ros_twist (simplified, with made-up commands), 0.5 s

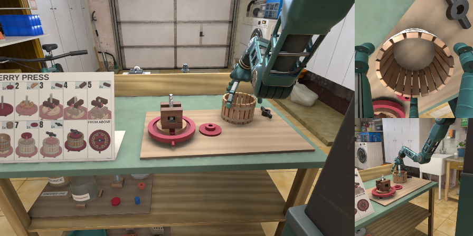R 573 -160 99, 0 0 -100, -99 -13 0, 148, tips 0 -87 151, 76 44 150, -78 45 149. Base. Camera -198 272 458, 86 -17 -47, -20 -98 0

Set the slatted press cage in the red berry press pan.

twist: {linear: {x: 0.000, y: 0.000, z: -0.011}, angular: {x: 0.00, y: 0.00, z: 0.00}}
gripper: {position: 0.137}
thumb: {thumb_x: 0.000, thumb_y: 0.014, thumb_z: 0.001}
index: {index_x: -0.011, index_y: -0.006, index_z: 0.001}
middle: {middle_x: 0.015, middle_y: -0.008, middle_z: 0.001}
cmd_vel: {linear: {x: 0.000, y: 0.000}, angular: {z: 0.000}}
